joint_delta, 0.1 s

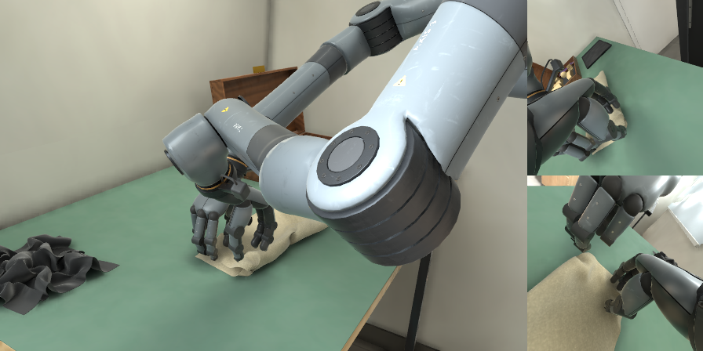R joints 68 15 -98 67 104 -27 -37, 503 122 797, -2 -2 -100, 2 100 -2, 32, tips 17 24 123, 26 75 125, 6 68 124, -13 41 63. L joints 7 46 -31 111 77 -73 -66, 406 166 845, -1 0 -100, 16 99 -1, 36, tips 17 -20 124, 26 -73 124, 6 -73 125, -13 -40 67. Torso joints 761. Base. Camera 43 745 1224, 48 -81 -34, -85 -52 4

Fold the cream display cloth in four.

R498500496499497502500499t500500500i500496500m500500500r500500501 L501500500499500500500500t500500500i500500500m500500500r500500500 B500500500
